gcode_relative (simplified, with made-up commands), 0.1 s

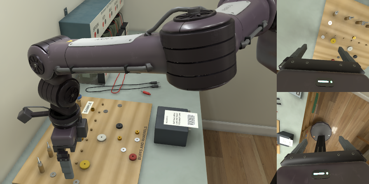R 300 -67 323, 0 0 -100, 0 -100 0, 110. L 79 657 132, 0 0 -100, 96 -27 1, 110. Base. Camera -377 631 635, 78 -25 -58, -30 -95 1

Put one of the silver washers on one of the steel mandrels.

T2 G91 G1 X-0.1 Y0.1 Z-1.5
